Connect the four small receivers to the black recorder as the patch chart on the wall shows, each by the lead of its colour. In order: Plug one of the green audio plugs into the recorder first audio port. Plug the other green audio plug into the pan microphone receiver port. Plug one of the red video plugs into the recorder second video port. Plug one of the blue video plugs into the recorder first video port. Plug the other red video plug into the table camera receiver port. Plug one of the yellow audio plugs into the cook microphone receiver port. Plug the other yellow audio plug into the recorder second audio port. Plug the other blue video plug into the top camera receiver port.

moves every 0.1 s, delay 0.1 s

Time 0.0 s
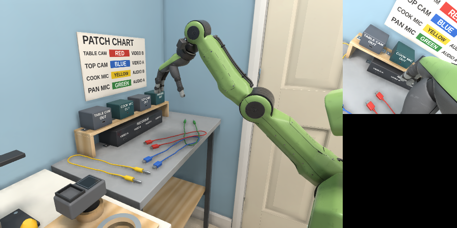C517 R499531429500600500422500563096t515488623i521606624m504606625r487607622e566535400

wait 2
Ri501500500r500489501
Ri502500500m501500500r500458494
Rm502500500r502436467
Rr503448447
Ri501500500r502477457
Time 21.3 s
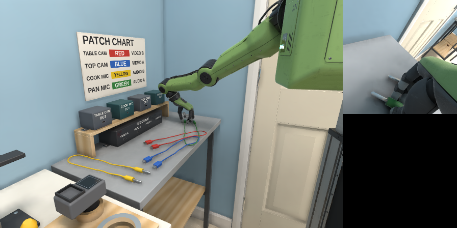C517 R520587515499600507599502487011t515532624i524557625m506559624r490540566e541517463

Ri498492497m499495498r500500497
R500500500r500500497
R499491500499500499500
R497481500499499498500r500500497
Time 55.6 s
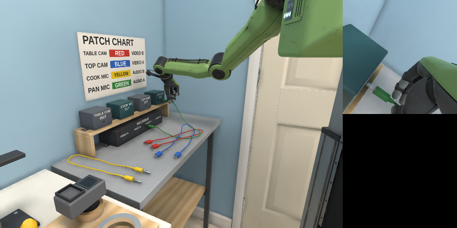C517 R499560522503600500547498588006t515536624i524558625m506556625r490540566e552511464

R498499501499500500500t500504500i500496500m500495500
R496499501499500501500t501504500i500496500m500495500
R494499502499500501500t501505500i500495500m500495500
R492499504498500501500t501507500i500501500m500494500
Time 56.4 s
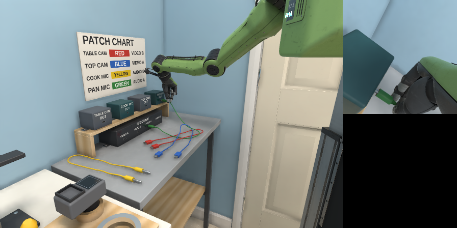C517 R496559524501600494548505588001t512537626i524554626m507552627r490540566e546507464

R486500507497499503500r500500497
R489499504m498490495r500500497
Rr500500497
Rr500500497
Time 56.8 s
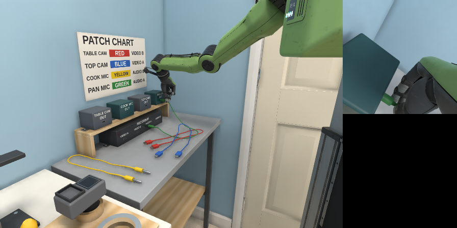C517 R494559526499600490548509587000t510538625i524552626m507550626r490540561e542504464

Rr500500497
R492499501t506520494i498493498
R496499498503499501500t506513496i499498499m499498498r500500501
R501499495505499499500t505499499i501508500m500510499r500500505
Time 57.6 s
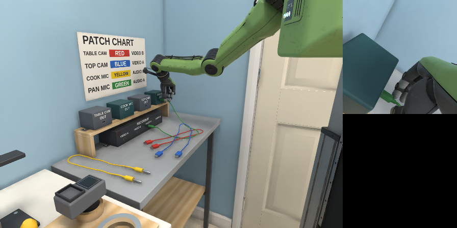C517 R495557524501600496547503588010t515534625i524559625m507560626r490540566e546507464

R517481492506496495500
R519487489508492494500
R520491483508490494500m500502500
R520493479507489494500
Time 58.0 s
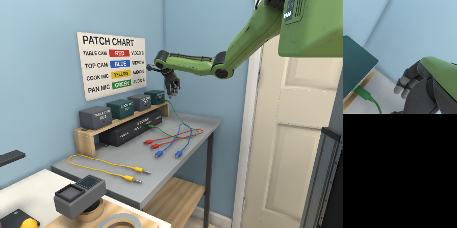C517 R503551520509599507538490592033t515523624i524571625m506571625r490540566e560511467

R521494475507487494500
R521494470506486494500
R523495466505486493500
R522496466503486494500
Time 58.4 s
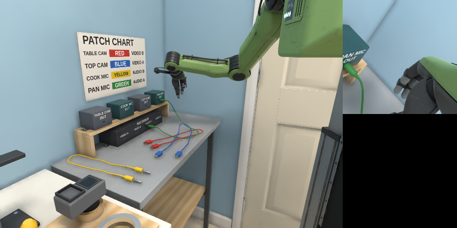C517 R512548509514597518520479596033t515523624i524571625m506571625r490540566e572513469

R514497478502491496500
hold
R499501499
hold
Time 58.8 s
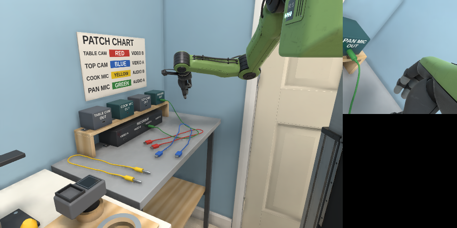C517 R517547502516596523508476597033t515523624i524571625m506571625r490540566e582512470

B500500501
B500500509
B500500524
R498500500 B500500540
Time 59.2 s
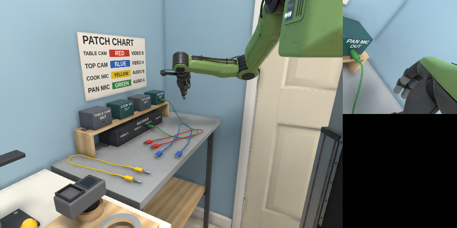C517 R515547501516596523507476597033t515523624i524571625m506571625r490540566e581512470

B500500554
R498499499 B500500563
R500499498500500500500 B500500568
B500500568
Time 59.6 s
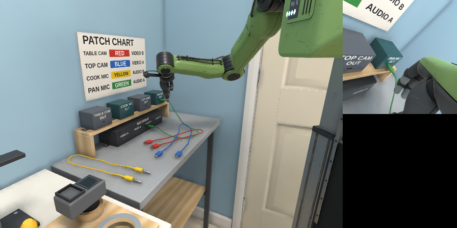C517 R488547482511596525488476596033t515523624i524571625m506571625r490540566e558512464

B500500563
R500500500 B500500555
B500500543
B500500527
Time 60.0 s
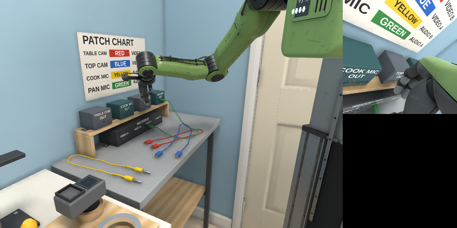C517 R469547462507596527472476593033t515523624i524571625m506571625r490540566e541512457

R501500501 B500500511
hold
hold
R500500500
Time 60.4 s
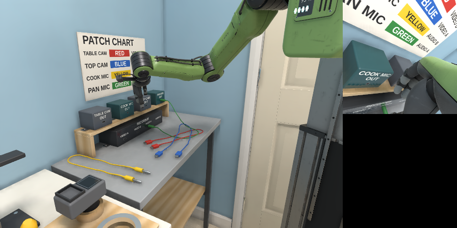C517 R468547460506596527470476592033t515523624i524571625m506571625r490540566e539512456

hold
hold
R500498500
R500492500e500492500
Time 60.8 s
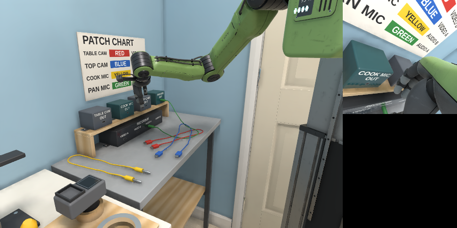C517 R468547460506596527470476592033t515523624i524571625m506571625r490540566e539512456

R500483500e500483500
R501476500e500477500
R501473500e499476501
R501473500e499476501
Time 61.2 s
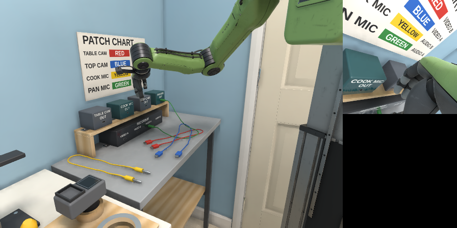C517 R468537460506596527470476592033t515523624i524571625m506571625r490540566e539503456

R500476500e499478500
R500478500e500478500
R500481500e501479500
R501488500e502485500
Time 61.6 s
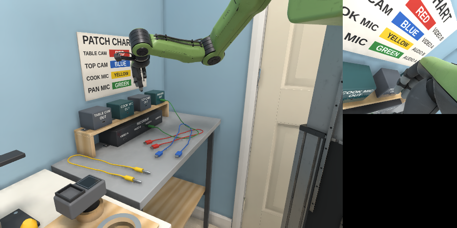C517 R468528460506596527470476592033t515523624i524571625m506571625r490540566e539493456

hold
R500500500
hold
hold
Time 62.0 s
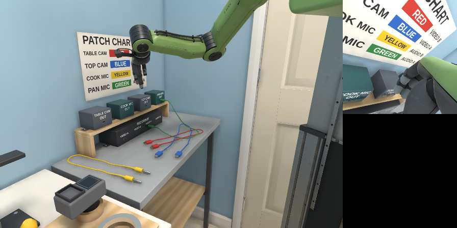C517 R468527460506596527470476592033t515523624i524571625m506571625r490540566e540492456

hold
R499521499498494501500
R499543498495489502500
R503552497493488503500
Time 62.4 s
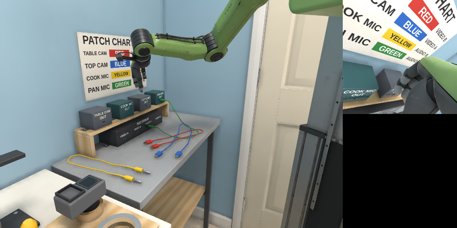C517 R467536460503597524463479590033t515523624i524571625m506571625r490540566e544493456

R506552496492488503500
R511551494492488503500
R515550493491488503500
R519547492490489503500
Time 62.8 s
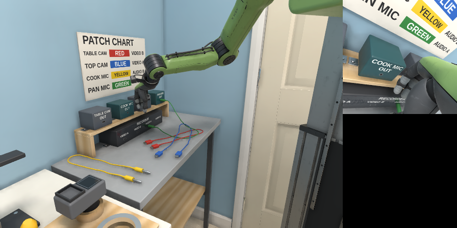C517 R471558457496599512448488584033t515523624i524571625m506571625r490540566e555496456

R522544492490490503500
R523537493491492502500
R520529493492494502500
R512516496495496501500
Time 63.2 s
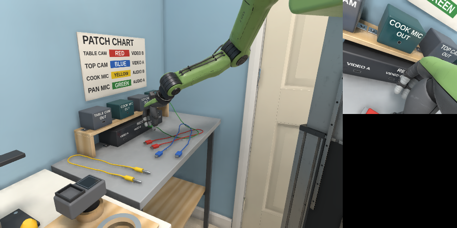C517 R479573454493600499439496579033t515523624i524571625m506571625r490540566e563497456

R504505498
hold
hold
hold
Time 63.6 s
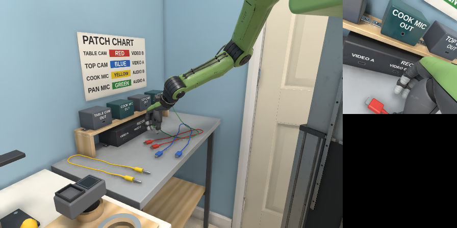C517 R481576453492600496437498577033t515523624i524571625m506571625r490540566e566497456

hold
R493512496497503501500
R487523492494506501500
R488524492495505501500
R493518496497502500500
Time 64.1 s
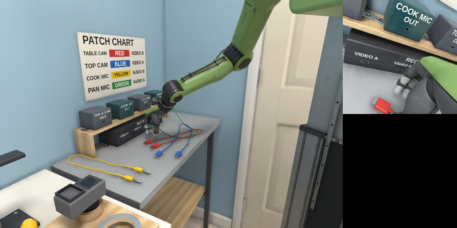C517 R478582451491599491441502581033t515523624i524571625m506571625r490540566e563503449

R498513499498500500500
R500509500
R501504500
Rm500501501
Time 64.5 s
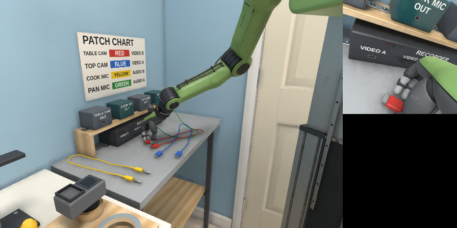C517 R477587450491599489441503581033t515523624i524571625m506570624r490540566e562505447

Rt500506500i500495500m500497501
hold
Ri500495500
Rt500505500i500495500m500497501
